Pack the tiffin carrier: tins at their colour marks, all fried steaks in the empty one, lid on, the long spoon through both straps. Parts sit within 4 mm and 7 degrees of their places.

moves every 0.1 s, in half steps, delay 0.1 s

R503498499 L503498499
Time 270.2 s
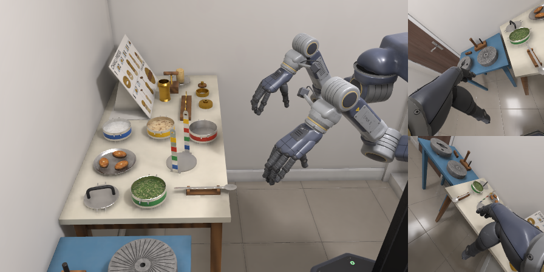C535 R560662527500600500408500461096t515488623i521606624m504606625r487607622l472604602e620671567 L553656434500600500592500538096t515512623i521394624m504394625r487393622l472396602e629658465

R501500492
R499500480
R493502458
R486504434
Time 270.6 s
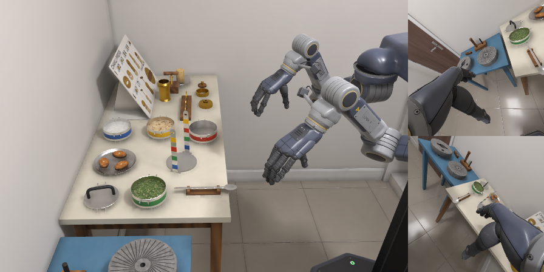C535 R559663523500600500408500461096t515488623i521606624m504606625r487607622l472604602e617671567 L553656434500600500592500538096t515512623i521394624m504394625r487393622l472396602e629657465

R481506414
R480506401e435462501
R480506397e430448502
R479506398e416456483
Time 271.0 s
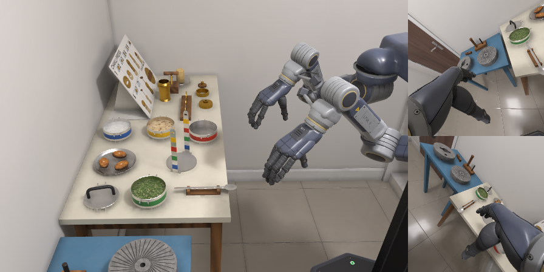C535 R554664502501600500408501461096t515488623i521606624m504606625r487607622l472604602e602663567 L553656434500600500592500538096t515512623i521394624m504394625r487393622l472396602e629657465

R479508398e407468464
R478508396e406472450
R478506396e410474439
R479506398e418476432
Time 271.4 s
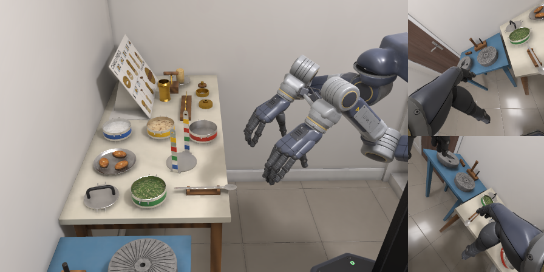C535 R548666480501600500408501461096t515488623i521606624m504606625r487607622l472604602e581656556 L553656434500600500592500538096t515512623i521394624m504394625r487393622l472396602e629657465

R479508398e426478427
R480508397e433480421
R480508397e442482416
R479508398e451486413
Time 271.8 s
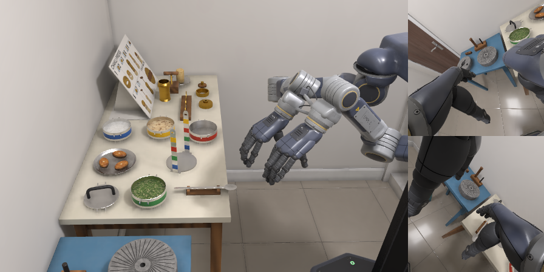C535 R543669457501600500408501461096t515488623i521606624m504606625r487607622l472604602e566651538 L553656434500600500592500538096t515512623i521394624m504394625r487393622l472396602e629658465

R479506398e460484414
R482506408e469484422
R490502446
R500500485
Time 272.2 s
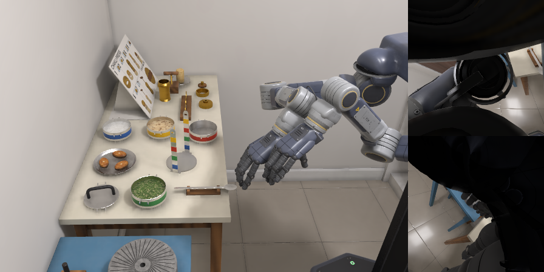C535 R539670439501600501408501461096t515488623i521606624m504606625r487607622l472604602e559648522 L553656434500600500592500538096t515512623i521394624m504394625r487393622l472396602e629658465

hold
R504498502
hold
hold
